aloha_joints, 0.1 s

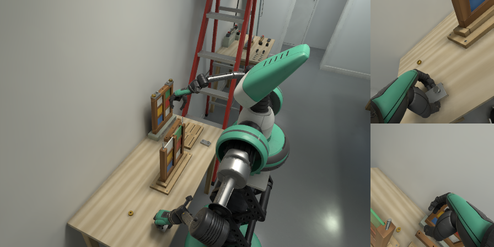R joints 81 74 -82 124 64 -48 44, 475 -179 345, 11 19 -98, 94 29 16, 37, tips 15 21 125, 24 73 126, 6 73 125, -10 41 66, -21 39 60. L joints -7 82 -54 116 -20 -32 102, 271 342 15, 0 0 -100, -100 2 0, 32, tips 15 -22 124, 23 -68 125, 6 -69 124, -10 -43 56, -22 -41 51. Torso joints 367. Base. Camera -33 886 1158, 30 -72 -62, -90 -43 5
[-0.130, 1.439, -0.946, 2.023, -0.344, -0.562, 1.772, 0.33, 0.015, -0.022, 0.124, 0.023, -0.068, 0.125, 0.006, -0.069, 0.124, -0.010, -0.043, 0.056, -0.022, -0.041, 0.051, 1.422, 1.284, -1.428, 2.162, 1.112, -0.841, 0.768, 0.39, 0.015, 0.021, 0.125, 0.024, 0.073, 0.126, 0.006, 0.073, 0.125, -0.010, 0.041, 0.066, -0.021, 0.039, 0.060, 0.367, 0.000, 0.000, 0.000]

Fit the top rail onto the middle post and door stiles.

[-0.129, 1.436, -0.947, 2.019, -0.340, -0.561, 1.766, 0.18, 0.017, -0.042, 0.119, 0.022, -0.059, 0.123, 0.006, -0.061, 0.122, -0.010, -0.043, 0.055, -0.021, -0.041, 0.052, 1.342, 1.333, -1.461, 2.060, 1.159, -0.655, 0.586, 0.38, 0.015, 0.021, 0.125, 0.024, 0.073, 0.126, 0.006, 0.073, 0.125, -0.010, 0.041, 0.065, -0.021, 0.039, 0.060, 0.366, 0.000, 0.000, 0.000]
